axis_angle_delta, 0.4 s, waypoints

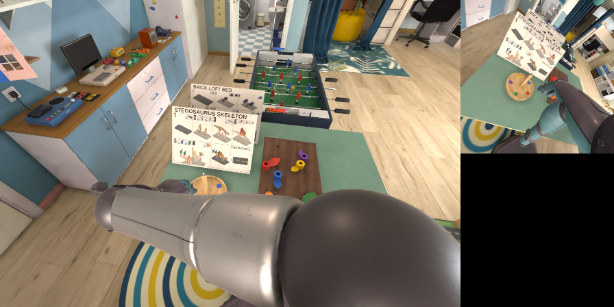R 201 426 291, 0 0 -100, 100 0 0, 96, tips 15 -12 123, 21 106 124, 4 106 125, -13 107 122, -28 104 102. Base. Camera 5 174 811, 63 24 -74, 36 -93 0

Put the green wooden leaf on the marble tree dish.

position: -0.2 -0.2 0.1; rotation: 0.77 -0.63 0.09 0.1
base: 3.0 1.1 0.7
